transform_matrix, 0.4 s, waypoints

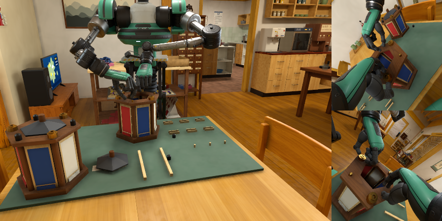R 503 -46 212, -4 24 -97, -20 95 25, 15, tips 15 32 124, 24 62 125, 6 62 125, -10 40 66, -21 39 60. L 365 1 195, 0 0 -100, -99 15 0, 19, tips 17 -24 106, 17 -71 107, 7 -44 74, -10 -40 66, -22 -39 60. Base. Camera 1404 95 468, -94 2 -34, 3 100 0
right matrix: -0.980 -0.196 -0.040 0.503 -0.200 0.949 0.245 -0.046 -0.010 0.248 -0.969 0.212; gripper: 0.015; thumb: 0.015 0.032 0.124; index: 0.024 0.062 0.125; middle: 0.006 0.062 0.125; ring: -0.010 0.040 0.066; little: -0.021 0.039 0.060
left matrix: -0.146 -0.989 0.003 0.365 -0.989 0.146 0.000 0.001 0.000 -0.003 -1.000 0.195; gripper: 0.019; thumb: 0.017 -0.024 0.106; index: 0.017 -0.071 0.107; middle: 0.007 -0.044 0.074; ring: -0.010 -0.040 0.066; little: -0.022 -0.039 0.060
base: 0.000 0.000 0.000

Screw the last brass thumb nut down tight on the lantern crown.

right matrix: -0.980 -0.193 -0.048 0.502 -0.199 0.949 0.244 -0.047 -0.002 0.248 -0.969 0.200; gripper: 0.031; thumb: 0.013 0.016 0.127; index: 0.024 0.062 0.126; ring: -0.010 0.041 0.066
left matrix: -0.152 -0.988 -0.002 0.366 -0.988 0.152 0.006 0.001 -0.006 0.002 -1.000 0.193; gripper: 0.015; thumb: 0.017 -0.027 0.106; index: 0.017 -0.066 0.107; middle: 0.007 -0.044 0.073; little: -0.021 -0.039 0.059
